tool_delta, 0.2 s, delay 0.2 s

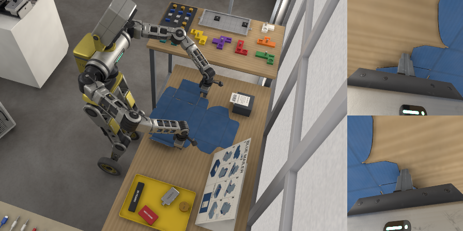R 82 1567 868, 0 100 0, -39 0 -92, 0. L 245 1565 1252, 0 100 0, -39 0 -92, 0. Base. Camera 1579, 2 82 57, 100 -3 0

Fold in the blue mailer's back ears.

R500490493 L500509493500500500500 B500500500
